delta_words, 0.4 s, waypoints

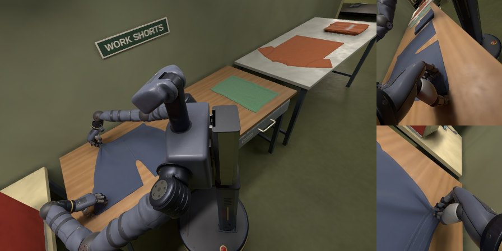R -754 831 764, 0 100 0, -85 0 -53, 0, tips 16 35 125, 22 50 126, 4 50 126, -12 47 122, -28 49 110. L -612 868 346, 3 100 3, -72 4 -70, 60, tips 15 -9 125, 21 -84 126, 4 -85 126, -13 -85 121, -28 -87 109. Base. Camera 1013, -11 69 71, 99 16 0

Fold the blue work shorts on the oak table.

R left 1 down 1 tipaway 0t506544474i495473486m501486492r500500500l500500500 L down 4 tipaway 0 close 3t499497500i500502500m500503500r500502500l500503500 B500500500
